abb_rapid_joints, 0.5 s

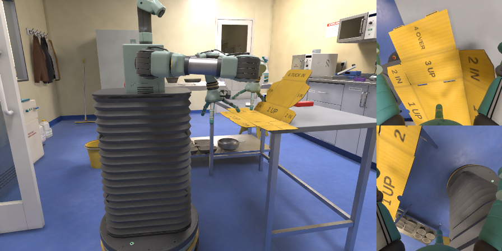R joints 87 23 -93 134 -142 113 73, 364 -63 821, 18 0 -98, -98 -2 -18, 142, tips 0 -109 127, 95 55 129, -96 55 129. L joints 97 14 -112 51 -112 109 16, 623 190 840, -11 19 -98, 96 28 -5, 142, tips 0 108 127, 96 -55 128, -95 -55 129. Torso joints 261. Base. Camera 82 -1144 1071, 12 96 -25, 99 -12 -1
T_ROB_R: MoveAbsJ [86.9,23.3,-93.4,134.0,-142.2,112.9,72.5], vmax, fine, tool0;
T_ROB_R: g_MoveTo 142.1;
T_ROB_R: Set_thumb [0.0,-109.1,127.2];
T_ROB_R: Set_index [95.3,54.6,128.9];
T_ROB_R: Set_middle [-95.8,55.0,128.6];
T_ROB_L: MoveAbsJ [97.2,13.7,-112.5,51.1,-112.0,109.1,15.7], vmax, fine, tool0;
T_ROB_L: g_MoveTo 142.1;
T_ROB_L: Set_thumb [0.0,108.4,127.4];
T_ROB_L: Set_index [95.7,-55.2,128.3];
T_ROB_L: Set_middle [-95.3,-55.4,128.6];
Set_torso [260.6];
Set_base [0.0,0.0,0.0];

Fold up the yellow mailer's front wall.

T_ROB_R: MoveAbsJ [81.3,5.3,-106.2,129.0,-155.3,110.8,89.6], vmax, fine, tool0;
T_ROB_R: Set_thumb [0.0,-109.3,127.0];
T_ROB_R: Set_index [96.0,54.9,128.1];
T_ROB_R: Set_middle [-95.8,54.2,128.8];
T_ROB_L: MoveAbsJ [95.8,1.6,-119.3,44.0,-117.2,112.9,20.7], vmax, fine, tool0;
T_ROB_L: Set_thumb [0.0,108.6,127.3];
T_ROB_L: Set_index [96.6,-55.6,127.2];
T_ROB_L: Set_middle [-95.4,-55.4,128.4];
Set_torso [261.4];
